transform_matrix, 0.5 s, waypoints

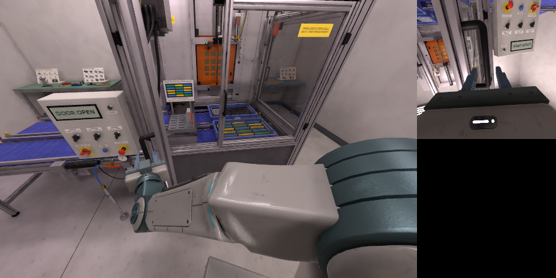R 293 482 1281, 76 65 -8, -65 76 0, 42. Base. Head 16 35. Camera 7 174 1615, 78 23 -58, 28 -96 0
matrix: -0.065 -0.650 0.757 0.293 -0.052 0.760 0.648 0.482 -0.997 0.003 -0.083 1.281; gripper: 0.042
base: 0.000 0.000 0.000
head: 0.280 0.619

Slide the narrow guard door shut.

matrix: 0.005 -0.655 0.756 0.333 0.008 0.756 0.655 0.517 -1.000 0.003 0.009 1.269
head: 0.266 0.618
